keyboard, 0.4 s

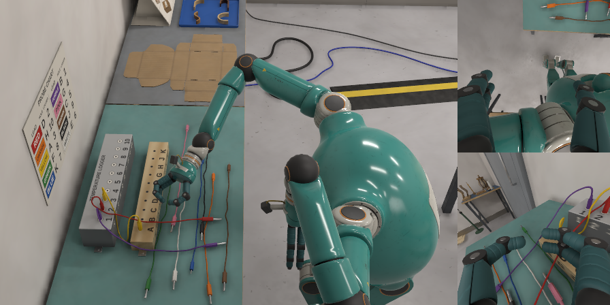R -194 1301 1155, -49 31 -81, -80 20 56, 23, tips 0 -20 129, 12 19 131, -12 20 130. L 160 1099 862, 0 100 1, 4 -1 100, 126, tips 0 75 145, 12 -74 147, -12 -74 147. Base. Camera 1449, 0 69 73, 100 0 0

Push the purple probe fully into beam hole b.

R> d14 r10 s6 i8 q8 l6
